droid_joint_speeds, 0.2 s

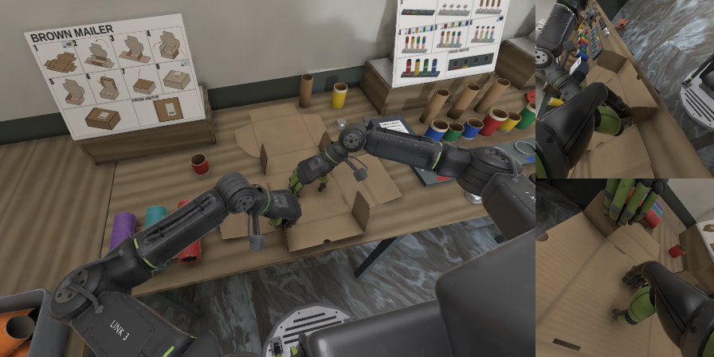R joints 68 29 -79 83 95 -60 -45, 480 -28 18, 0 -1 -100, -2 100 -1, 59, tips 15 11 124, 20 85 126, 4 84 125, -13 83 122, -27 86 109. L joints 61 50 -70 122 83 -62 -24, 361 86 74, 7 1 -100, -3 100 1, 0, tips 17 -37 124, 21 -51 125, 4 -52 125, -13 -50 123, -28 -49 109. Torso joints 382. Base. Camera 82 173 686, 58 -10 -81, -21 -98 -3

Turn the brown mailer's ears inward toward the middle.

[0.00, 0.00, 0.00, 0.00, 0.00, 0.00, 0.00, 0.35, 0.000, 0.000, 0.000, 0.003, 0.001, -0.005, 0.000, 0.000, 0.000, 0.000, 0.000, 0.000, 0.000, 0.000, 0.000, 0.12, -0.29, 0.07, -0.77, 0.56, -0.25, -0.48, 1.00, -0.001, -0.011, -0.007, -0.001, 0.004, -0.006, 0.000, 0.005, -0.004, 0.002, 0.013, -0.008, 0.000, 0.000, 0.000, 0.000, 0.000, 0.000, 0.00]
